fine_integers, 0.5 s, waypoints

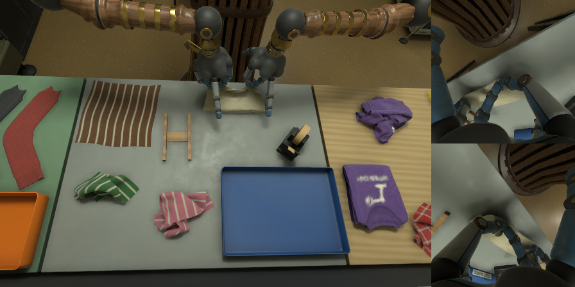R 347 -72 58, 0 14 -99, -10 98 14, 0, tips 0 -5 175, 143 0 159, 0 13 174, -144 0 159. L 332 85 58, -1 -13 -99, -27 96 -13, 0, tips 0 4 175, 139 0 161, 0 -15 178, -144 0 159. Base. Camera 890 -125 800, -37 7 -93, 1 100 7
34733,-7249,5774,-1527,31179,2247,0,0,-510,17450,14344,5,15858,3,1348,17358,-14350,-17,15852,33164,8473,5801,4192,-30818,2063,0,0,426,17502,13925,-7,16092,11,-1485,17772,-14448,-24,15901,0,0,0

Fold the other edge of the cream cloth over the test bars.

34245,-7438,4607,-1592,30330,2084,0,0,146,16996,14328,5,15872,9,914,17074,-14313,-21,15886,32525,8492,4546,4220,-31751,2402,50,0,57,17312,13984,-7,16039,-28,-1204,17638,-14664,-27,15687,5,-2,-2
